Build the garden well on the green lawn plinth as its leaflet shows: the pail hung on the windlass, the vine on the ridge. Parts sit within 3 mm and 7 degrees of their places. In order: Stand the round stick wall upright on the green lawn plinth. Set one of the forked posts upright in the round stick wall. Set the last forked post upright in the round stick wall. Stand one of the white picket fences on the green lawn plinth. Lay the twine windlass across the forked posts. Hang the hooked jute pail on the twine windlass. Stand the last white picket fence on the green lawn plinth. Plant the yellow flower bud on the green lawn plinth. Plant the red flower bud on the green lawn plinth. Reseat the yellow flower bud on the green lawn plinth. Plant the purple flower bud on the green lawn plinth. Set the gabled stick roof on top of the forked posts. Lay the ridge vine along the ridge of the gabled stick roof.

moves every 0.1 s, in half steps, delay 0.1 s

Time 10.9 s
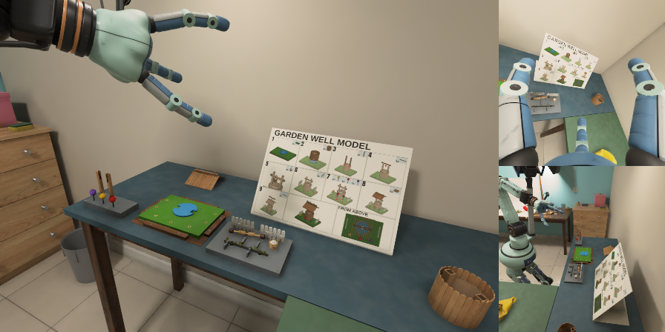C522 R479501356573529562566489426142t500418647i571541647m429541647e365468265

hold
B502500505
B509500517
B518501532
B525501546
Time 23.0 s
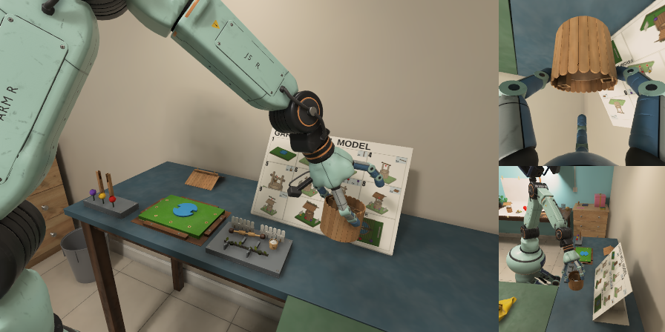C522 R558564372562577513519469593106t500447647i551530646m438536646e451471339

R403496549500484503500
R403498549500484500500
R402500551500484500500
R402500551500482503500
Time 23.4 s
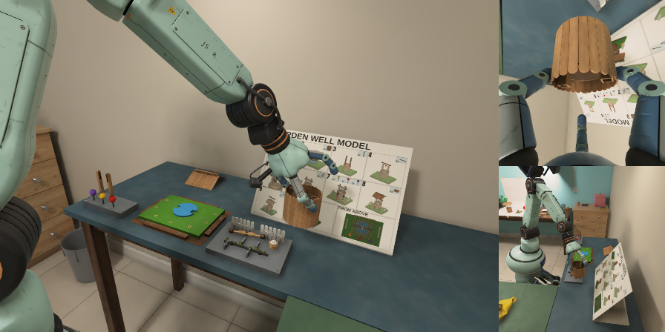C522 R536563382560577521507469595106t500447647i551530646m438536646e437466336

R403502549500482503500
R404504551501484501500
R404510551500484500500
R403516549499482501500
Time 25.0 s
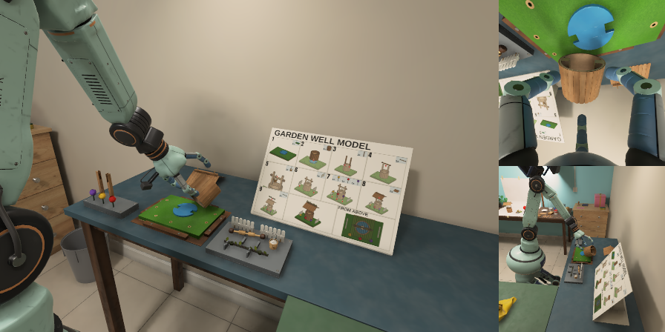C522 R458582421544578545465469588093t500456647i544520646m438536646e424465339

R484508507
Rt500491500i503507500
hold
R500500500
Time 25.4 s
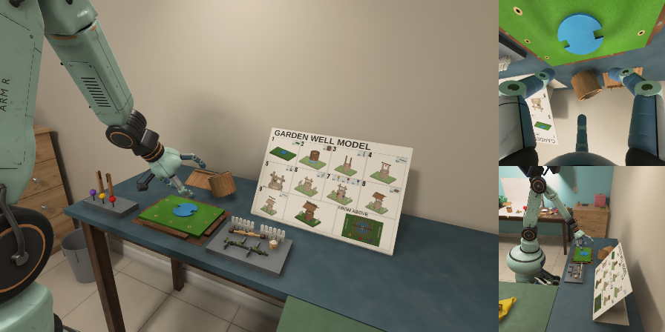C522 R455583423543578546463469588102t500447647i546526647m438536646e424466342

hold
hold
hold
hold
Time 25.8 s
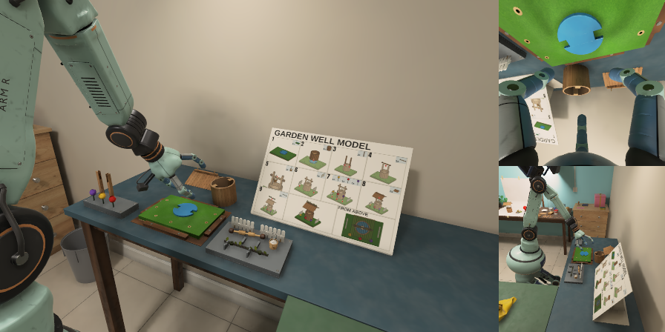C522 R455583423543578546463469588104t500446647i547527646m438536646e424466342

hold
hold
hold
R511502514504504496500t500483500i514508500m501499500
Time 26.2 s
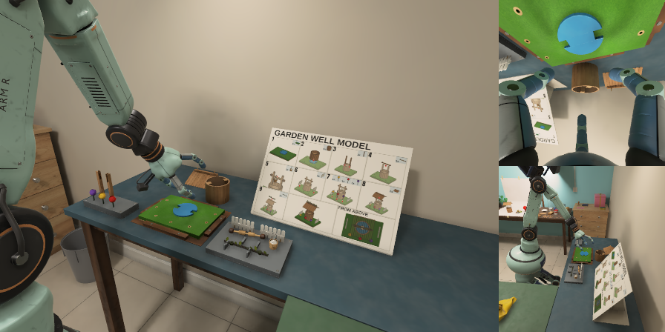C522 R455583423543578546463469588104t500446647i547527646m438536646e424466342

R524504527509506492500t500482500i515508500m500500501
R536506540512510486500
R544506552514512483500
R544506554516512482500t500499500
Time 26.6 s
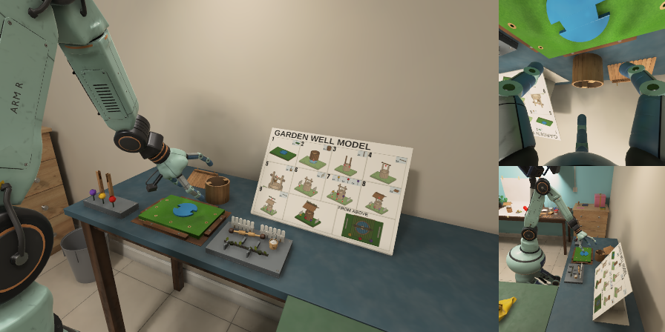C522 R461584430552571548466466587126t500429647i560535647m438536647e425468348

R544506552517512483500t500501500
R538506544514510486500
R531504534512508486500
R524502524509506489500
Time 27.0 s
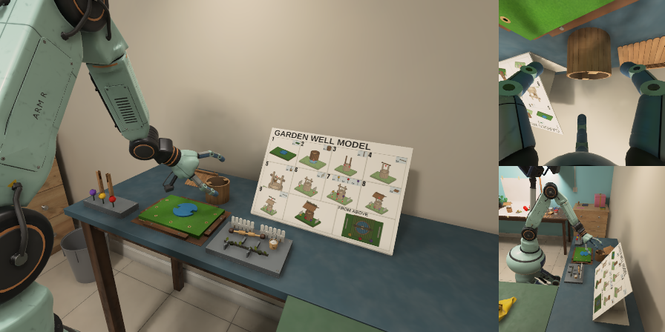C522 R471585440563559550469460586126t500429647i561535647m438536647e426475360

R517502517506506494500
R508502509
R501500504501500499500
hold
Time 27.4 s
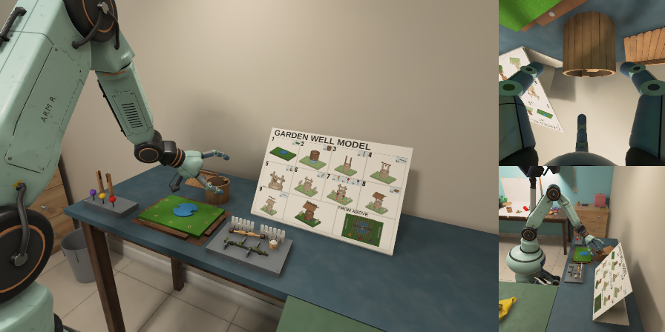C522 R474585444567555550470458586126t500429647i561535647m438536647e427478365

hold
hold
R501514510
R504526521
R510532524
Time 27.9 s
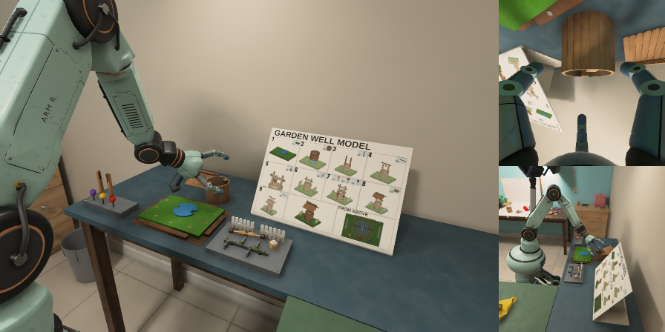C522 R474586445567555550470458586126t500429647i561535647m438536647e427479366

R514528520503500500500
R513524513
R510520510
R506512506
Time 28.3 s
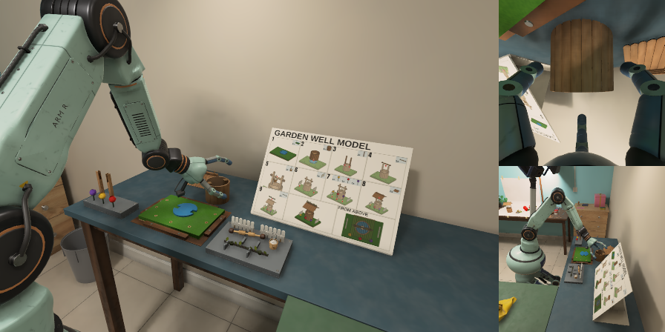C522 R476592449567554551470457585126t500429647i561535647m438536647e429484373

hold
hold
Rt500505500i494497500m504498500
Rt500508501i491495501m510494502
Rt500508501m510494502
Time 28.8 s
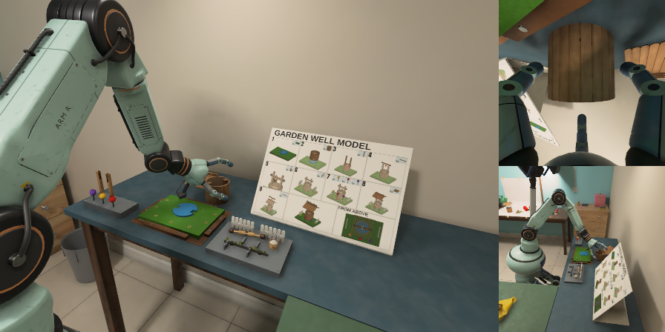C522 R477594450567554551470457585124t500430647i560535647m439535647e430486374

Rt500507501i493496501m510494502
Rt500505500i495497500m510494501
Rt500504500i496498500m510494501
Rt500504499i497498499m510494500
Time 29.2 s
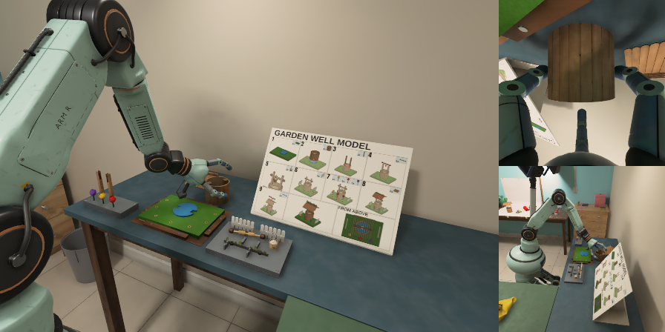C522 R477594450567554551470457585101t500440648i551529648m451528649e430486374

Rt500504499i497498499m508495499
Ri496498499m506496499
Rt500506499i495497499m505497499
Rt500508499i494495500m504498499
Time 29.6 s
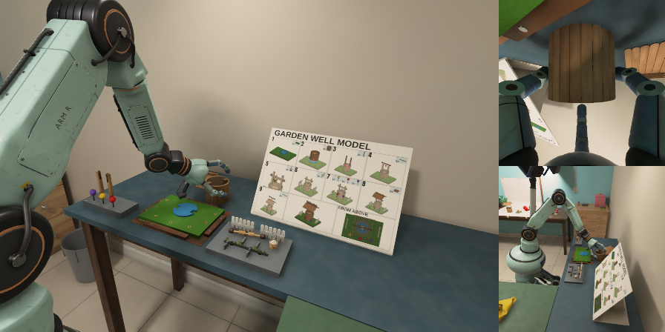C522 R477594450567554551470457585090t500443647i549529646m462522649e430486374

Rt500509499i493493500m504498499
R500496500t500511499i493491500m503498498
R500480500i494489500
R500462500499500501500
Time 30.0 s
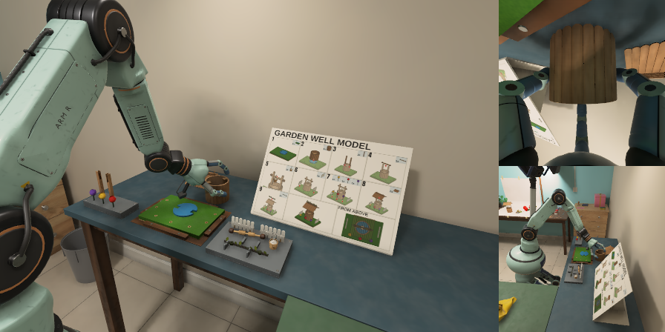C522 R477594450567554551470457585084t500445646i548530646m466519648e430485374

R500456500496504504500
R501458501496510507500
R499472504493516513500
R497484503490520518500
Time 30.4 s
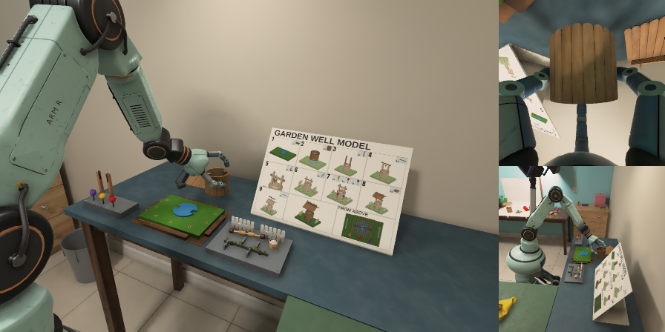C522 R477585450567557548474458587084t500446646i550530646m467519646e428480368

R496492504488524520500
R497496506488528522500
R497498506490528524500
R497498503490526524500
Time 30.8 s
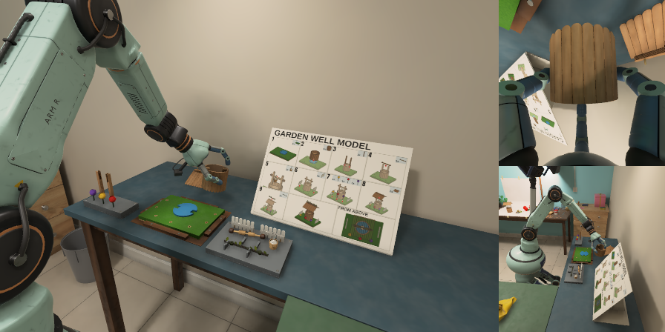C522 R476583450564570530496463593084t500446646i550529646m467519646e428480368

R496500501491526525500
R496502501493526527500
R497504500494524528500
R497504500494524528500
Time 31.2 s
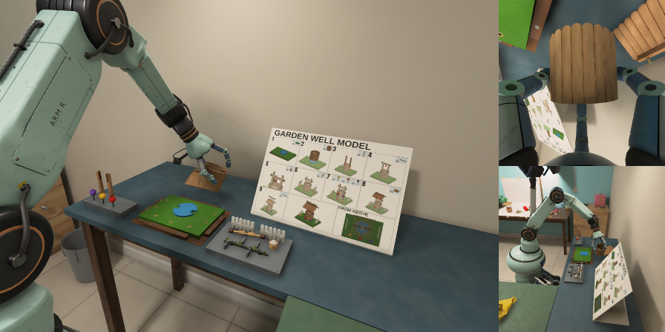C522 R475583450554583514521471593084t500446646i550529646m467519646e429483371

R497504500497524528500
R497506500498522530500
R496506499498522530500
R496506499500522531500
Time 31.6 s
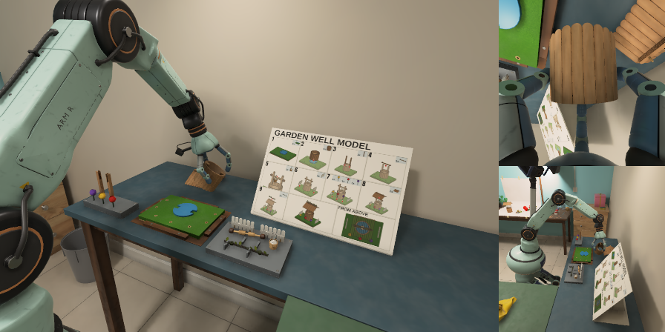C522 R474584450539592504540479589084t500446646i550529646m467519646e433486373

R494506497502522531500
R496506496502520531500
R494508497502520531500
R494510497504520533500
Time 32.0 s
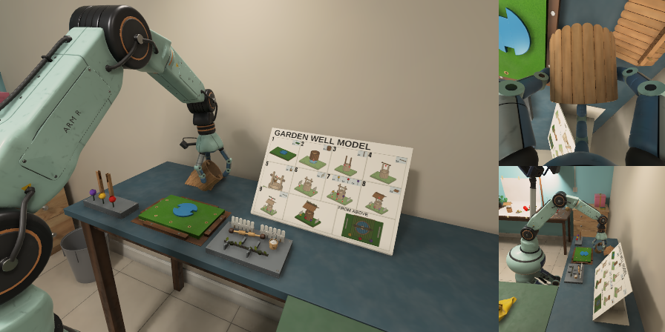C522 R472586449513599500559492580084t500446646i550530646m467519646e438489375

R494512497507518533500
R493512498508516531500
R492514497509516533500
R490518498511514534500
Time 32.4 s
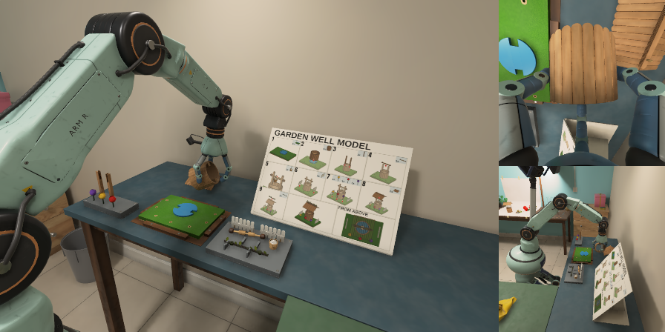C522 R470589449489599503570505571084t500446646i550530646m467519646e444491375

R492520497509512533500
R492518497509512530500
R492520497508510523500
R496522499505508517500
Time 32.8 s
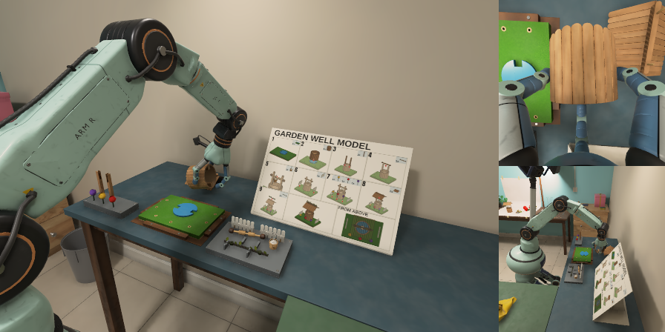C522 R467592449467593513574518564084t500446646i550530646m467519646e449493375

R497524500504504510500
R499524499
R499516499
hold
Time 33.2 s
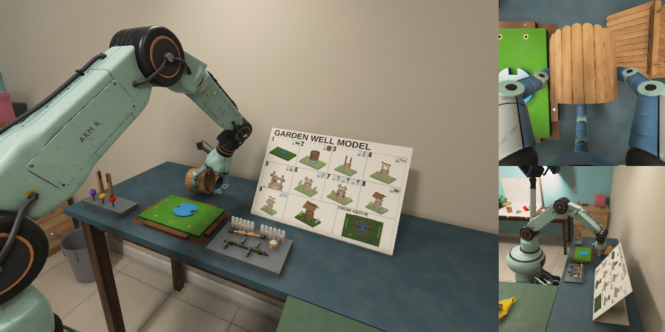C522 R466597449460590517575522562084t500446646i550530646m467519646e452496375

hold
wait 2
R500502500
R500506500
R500510500
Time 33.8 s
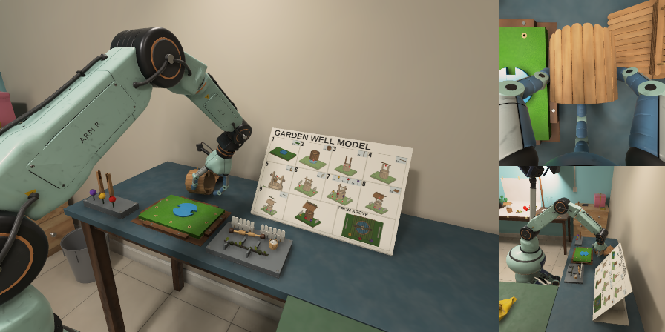C522 R466598449460590517575522562084t500446646i550530646m467519646e452496376

R500512500
R500512500
R500510500
R500508500
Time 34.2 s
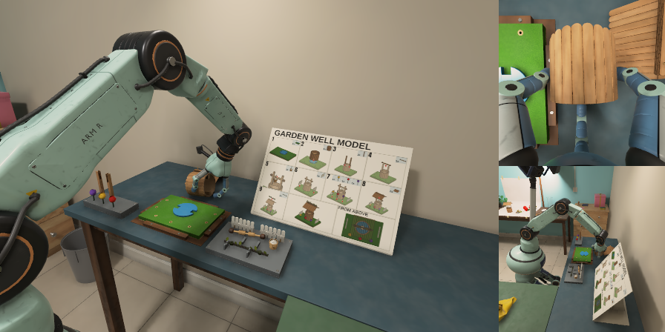C522 R466601449460590517575522562084t500446646i550530646m467519646e453497376

hold
hold
hold
R500502500
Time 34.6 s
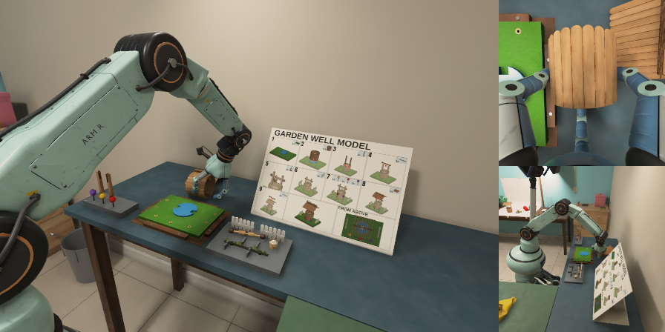C522 R466602449460590517575522562084t500446646i550530646m467519646e453498377

R500504500
hold
hold
Rt500491500i506504500
Rt500489499i509505499
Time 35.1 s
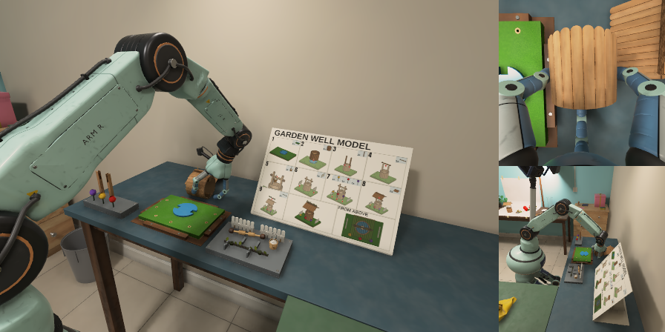C522 R466602449460590517575522562084t500446646i550530646m467519646e453498377

Rt500486498i510506498
Rt500492499i507504499
Rt500498501i503501500
Rt500501502i501500501
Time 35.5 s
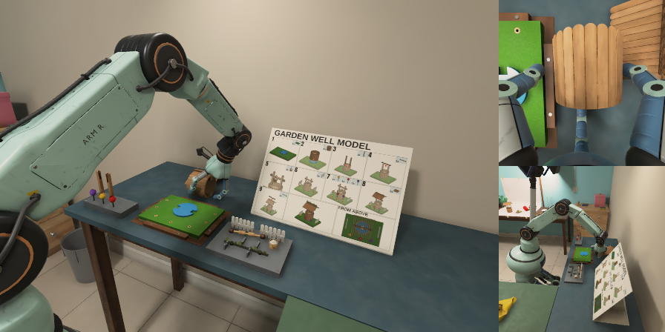C522 R466602449460590517575522562101t500432645i560535645m467519646e453498377

Rt500501502
Rt500499501i501500501
Rt500497500i502501500
Rt500496500i502501500
hold
Rt500497500
R500498500499500499500t500497500
R501484507495498489500t500497500
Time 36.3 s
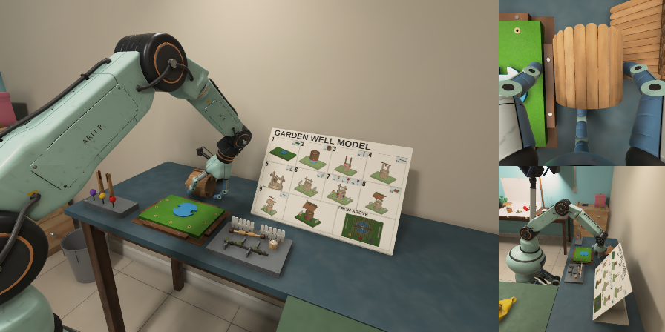C522 R466602449460590517575522562105t500428647i563536646m467519646e453498377

R501470513490496476500t500497500
R500472511488498467500t500497500
R497478508486500466500
R494482506486500466500
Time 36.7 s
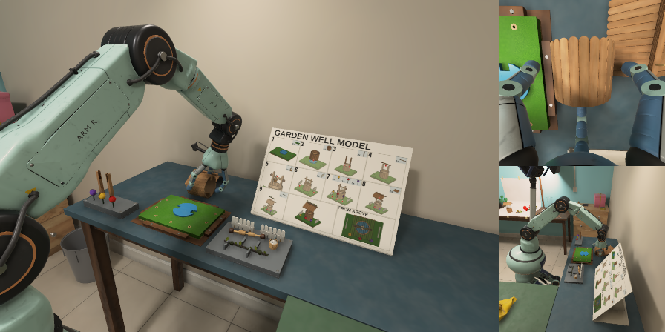C522 R467597451477597509577512562108t500424647i563536646m467519646e448495377

R493484504486500466500
R493486501486498466500t500501500
R494488503486498463500
R493488504486500463500
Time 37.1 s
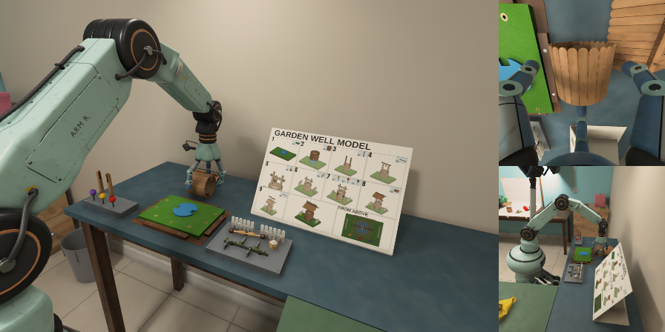C522 R466594451499600501578500562108t500424647i563536646m467519646e440493378

R493488504485502464500
R494488503485500464500
R494488503485500464500
R491490503486500463500
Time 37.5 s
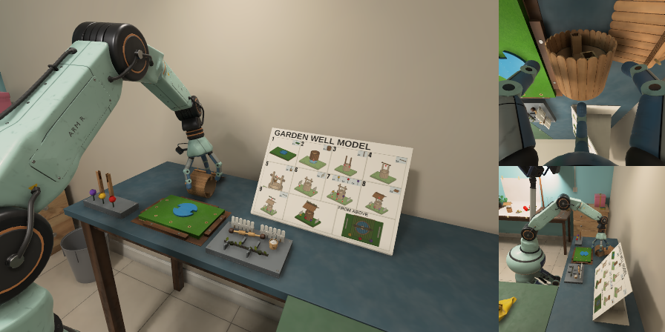C522 R466591452530595489576484563108t500424647i563536646m467519646e433494381

R490492504486500463500
R490496504485500464500
R489498505485500464500
R486500505485500464500
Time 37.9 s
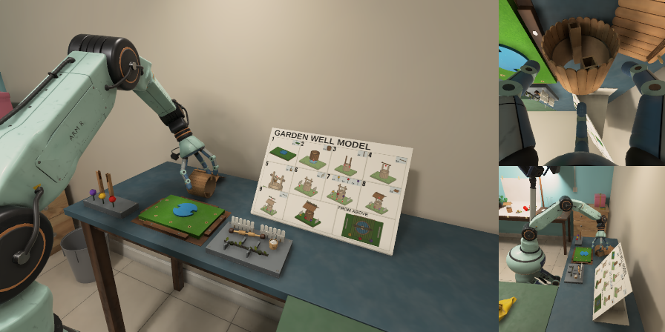C522 R464589452554581479570470565108t500424647i563536646m467519646e426499386

R486502505486500466500
R487502504486500466500
R487502504485500464500
R486502505488500467500
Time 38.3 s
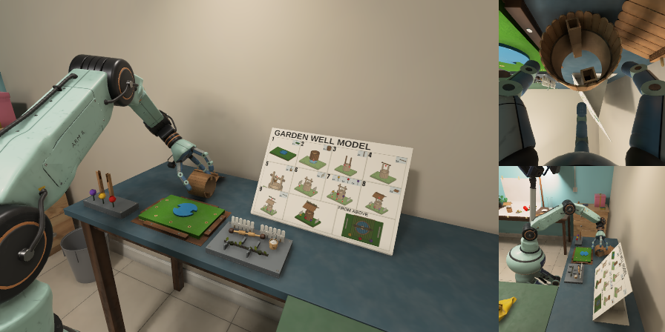C522 R462588453573562471561460569108t500424647i563536646m467519646e420508393

R489502505489500472500
R493502501490500479500
R496502501493500484500
hold
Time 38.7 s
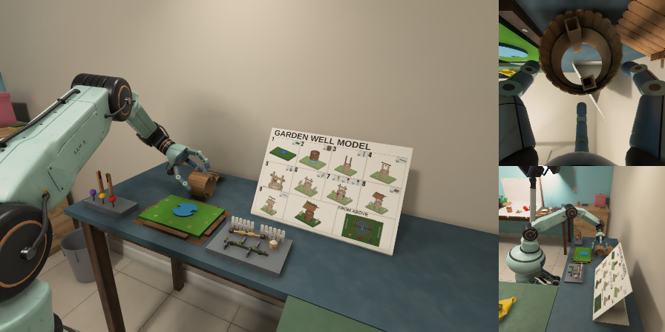C522 R460588454583545467553455572108t500424647i563536646m467519646e415518398

R500500500500500497500
hold
hold
hold
R497510500500498500500
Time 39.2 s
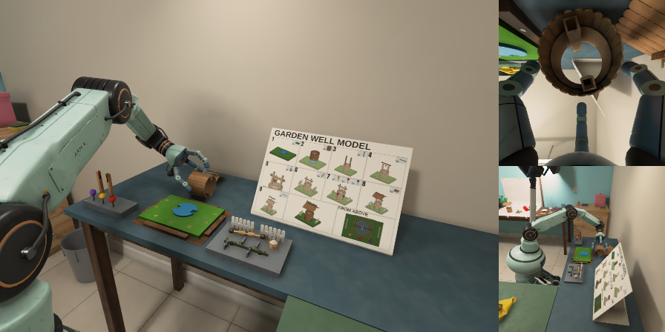C522 R460588454584543467552454572108t500424647i563536646m467519646e414520399

R497520500
R497520500497498500500
R499516501
R500510500
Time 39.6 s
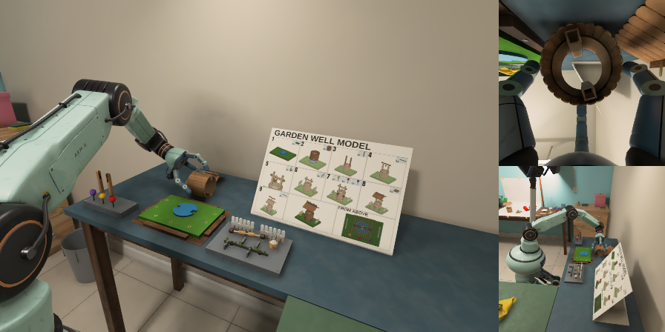C522 R460591454585542468551454573108t500424647i563536646m467519646e414522399

hold
hold
hold
Rt500509502i490495502
hold
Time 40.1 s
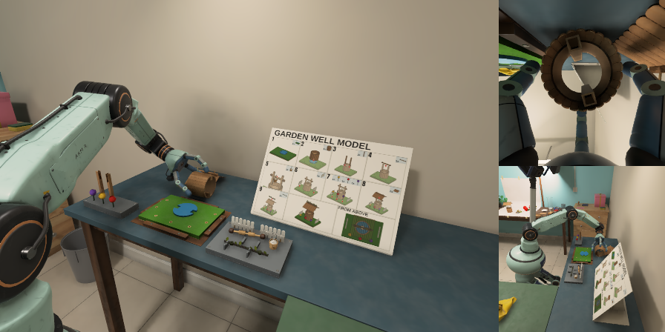C522 R460593454585542468551454573107t500425647i562536646m467519646e414523399

Rt500508501i491495501
Rt500505500i495497500
Rt500505500i496497500
Rt500505499i496497499
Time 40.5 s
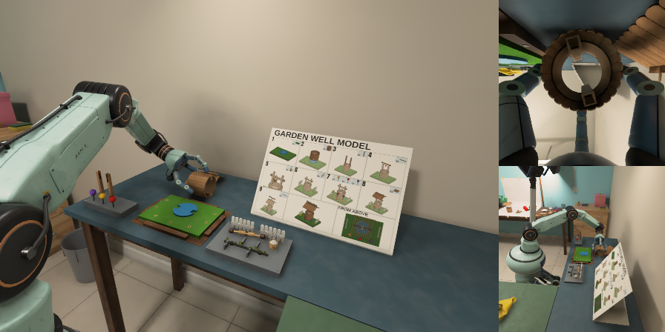C522 R460593454585542468551454573093t500435648i552530648m467519646e414522399

Rt500506499i496498499
Rt500506499i497498499
Rt500507499i498499500
Rt500508499i497497500
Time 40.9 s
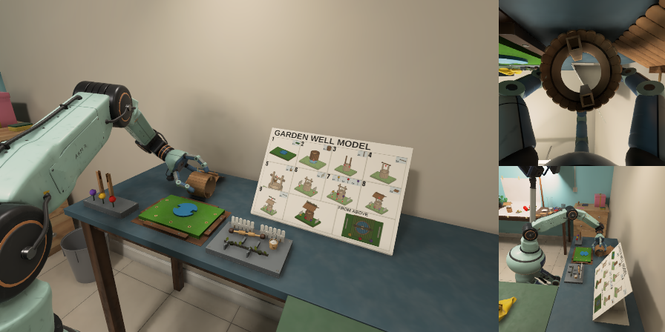C522 R460593454585542468551454573086t500441647i549529647m467519646e414522399

Rt500510499i495496500
Rt500511499i494494500
R500496500501500501500t500511499i493491500
R503480497507500510500i493489500
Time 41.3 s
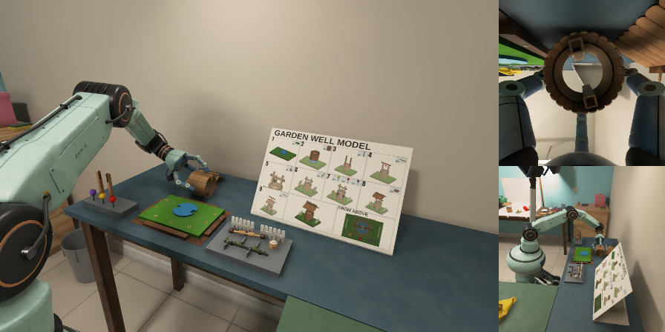C522 R460593454585542468551454573084t500446646i549531646m467519646e414522399

R504462493511502517500t500510500i494488500
R506458486514504523500
R506466480515506527500
R505474473516506531500
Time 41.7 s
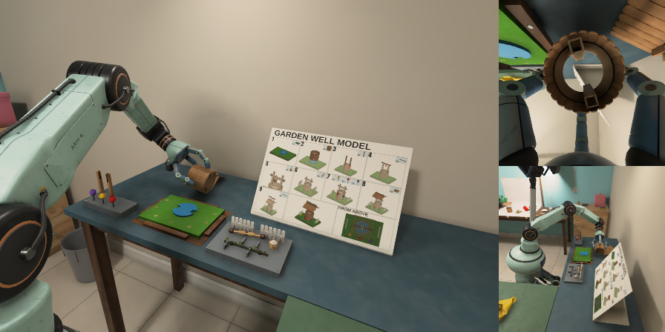C522 R460586452577556471558456568084t500447646i551530647m467519646e416512395

R503480469518506533500
R505482468519506534500
R506486466519506534500
R506488466519506534500
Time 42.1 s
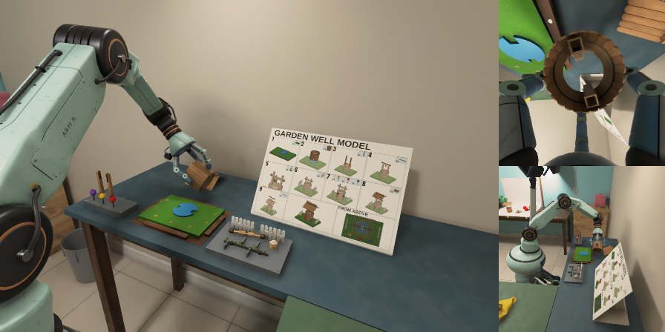C522 R461582445559577477571463560084t500447646i551530646m467519646e422496384

R503490466518506533500
R503492466519508534500
R502498465519506534500
R502504465518506533500
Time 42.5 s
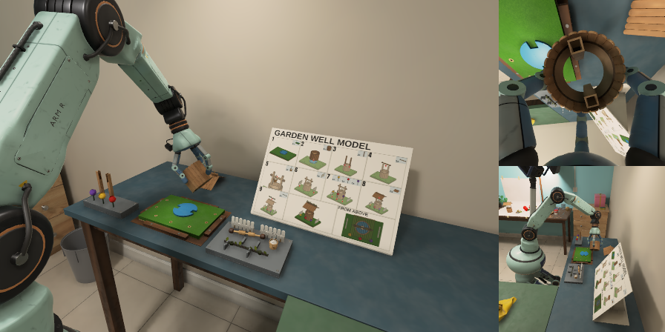C522 R461581438537592488582474552084t500447646i551530646m467519646e427483372

R501506463518506533500
R501508463519506534500
R502510462518506536500
R501512460516506534500
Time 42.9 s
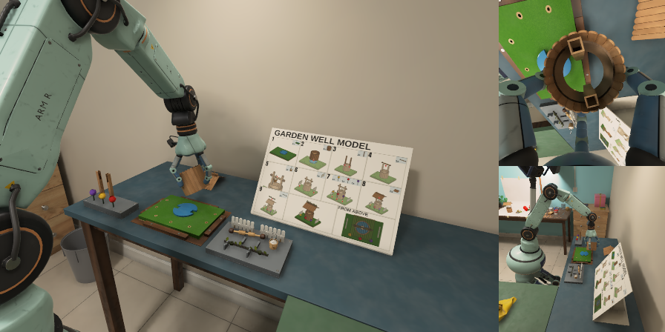C522 R460583430513599500588488545084t500447646i551530646m467519646e431476360

R499514462518506533500
R498518463518506533500
R498522463518506533500
R498526463519504531500
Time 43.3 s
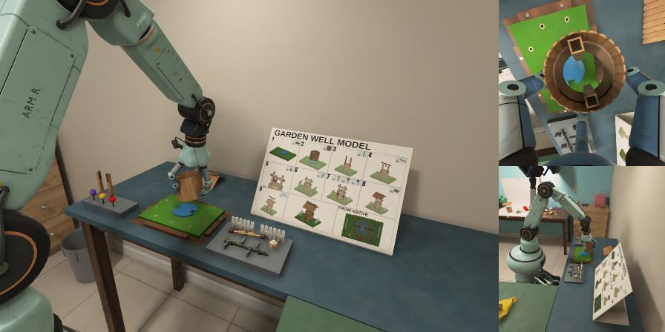C522 R459587422488598514591505541084t500447646i551530646m467519646e435472353

R496530465518504530500
R496528470514504526500
R497520480510504519500
R499510490
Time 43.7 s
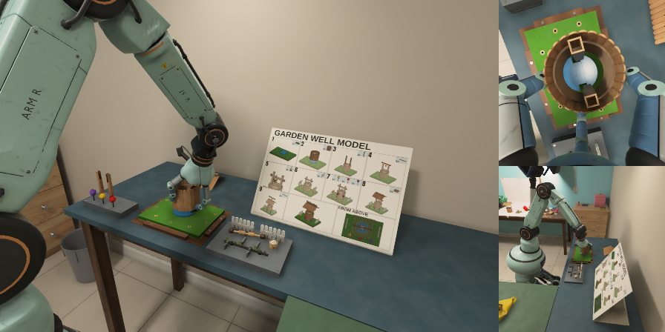C522 R458592415469592526590519539084t500447646i551530646m467519646e440473352

R500502497503500503500
R499500499
hold
hold
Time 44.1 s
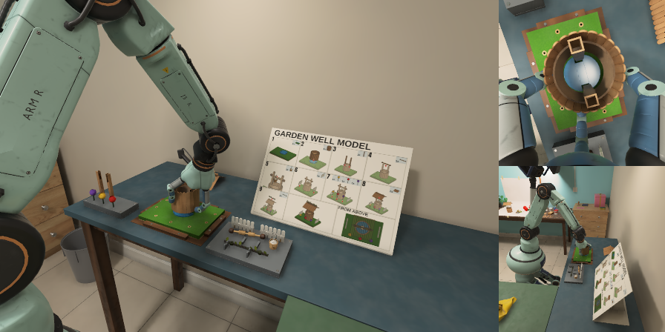C522 R458593414467590528590521540084t500447646i551530646m467519646e441473352

R500500500499500499500
R497502500496500496500
R494504500494500491500
R494506500
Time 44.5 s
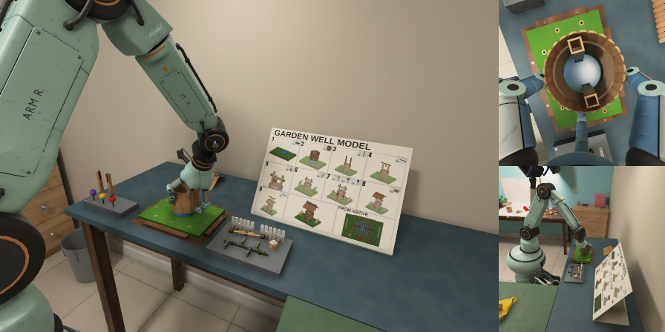C522 R458594414469592526590519539084t500447646i551530646m467519646e440473352

R497508500497500497500
R500510500
R500510500
R500510500
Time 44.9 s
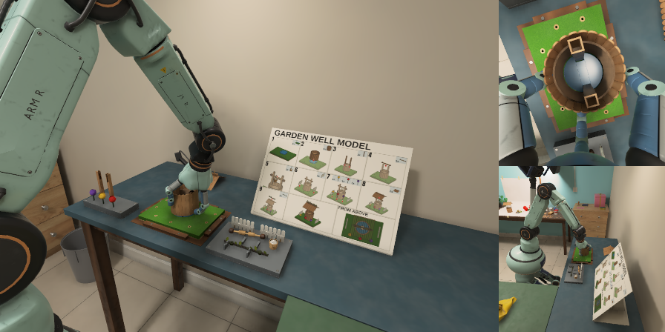C522 R458596414471593524590518539084t500447646i551530646m467519646e440473353

R500508500
hold
R500502500
hold
hold
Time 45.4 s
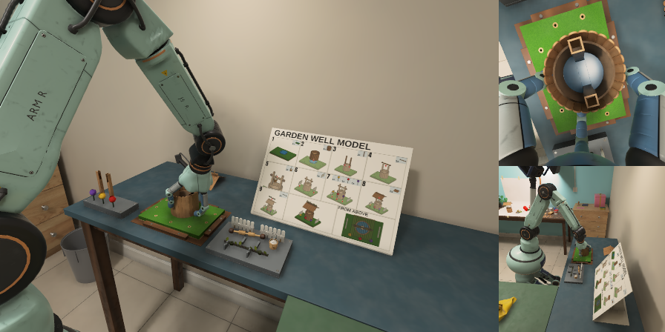C522 R457597414471593524590518539084t500447646i551530646m467519646e441474353

Rt500491500i506503500
Rt500487499i508505499
Rt500486498i510506498
Rt500490499i507504499
Rt500497500i503502500
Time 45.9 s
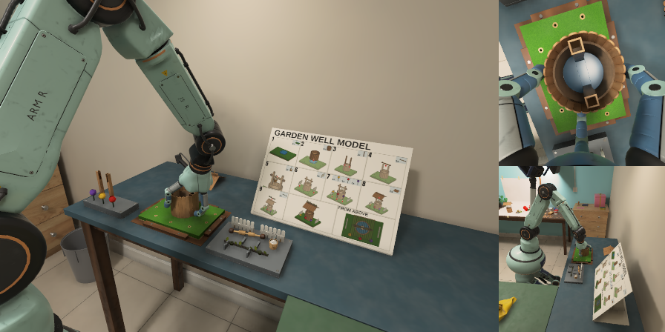C522 R457597414471593524590518539099t500434645i560535646m467519646e441474353

Rt500500501i501500501
Rt500500501i501500501
Rt500499501i501501501
Rt500498501
Rt500498500
Rt500497500
Rt500496500
R500496500
R500482500t500497500
